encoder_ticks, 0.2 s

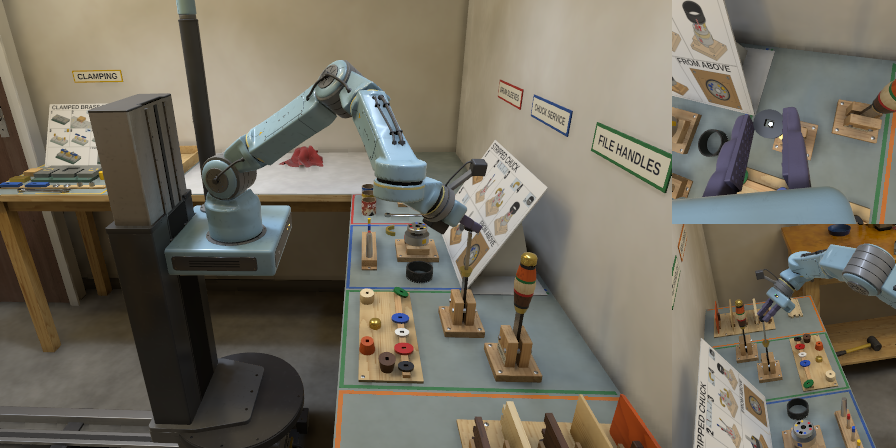R joints 17 52 -51 83 -53 -98 -84, 623 -355 236, 75 31 -58, 38 -92 0, 27. Torso joints 514. Base. Camera 419 -1148 592, -6 91 -41, 100 6 -2
2238,2643,1464,2988,1449,931,1093,27,514,0,0,2048

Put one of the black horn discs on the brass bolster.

2240,2650,1471,2997,1462,933,1074,22,514,0,0,2048
